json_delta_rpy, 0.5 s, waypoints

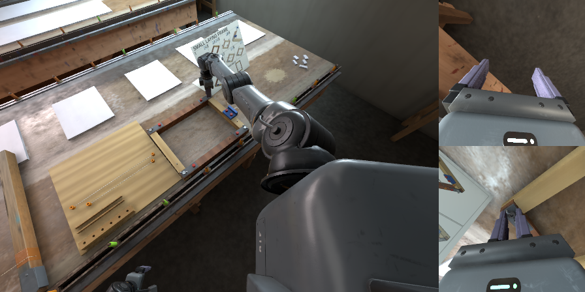R 328 -833 846, 0 0 -100, -36 93 0, 19. L 463 128 693, 0 0 -100, 0 100 0, 94. Base. Head -83 60. Camera 168 -66 1564, 6 -49 -87, -99 -12 0

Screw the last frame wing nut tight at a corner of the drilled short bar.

{"right": {"position": {"x": 1.3, "y": 0.2, "z": 0.3}, "rotation": {"roll": 0.0, "pitch": 0.0, "yaw": -56.3}, "grip": 0.00}, "left": {"position": {"x": 0.5, "y": -0.3, "z": 0.2}}, "base": {"forward": 0.0, "left": 0.1, "turn_left": 0.0}}
